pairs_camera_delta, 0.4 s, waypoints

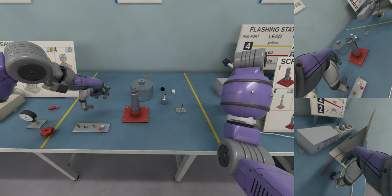R 415 15 499, 0 76 65, 99 -10 13, 54, tips 15 13 124, 24 81 125, 6 81 125, -10 40 66. L -184 22 429, 0 77 64, -53 55 -65, 29, tips 16 -17 108, 16 -78 110, 6 -44 75, -10 -40 66. Base. Head 0 40. Camera 419, 0 -77 -64

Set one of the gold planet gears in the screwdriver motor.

R: position x=+0 y=+0 z=+0 grip=+1 thumb thumb_x=+0 thumb_y=+0 thumb_z=+0 index index_x=+0 index_y=+0 index_z=+0 middle middle_x=+0 middle_y=+0 middle_z=+0 ring ring_x=+0 ring_y=+0 ring_z=-1 | L: position x=-46 y=+66 z=+32 rotation rx=+0.1 ry=-0.6 rz=-0.7 grip=-9 thumb thumb_x=+1 thumb_y=-7 thumb_z=-1 index index_x=+2 index_y=+9 index_z=-2 middle middle_x=+0 middle_y=+0 middle_z=-1 ring ring_x=+0 ring_y=-1 ring_z=+0 | base forward=+0 left=+0 turn_left=+0.0 | head pan=-0.1 tilt=+0.0
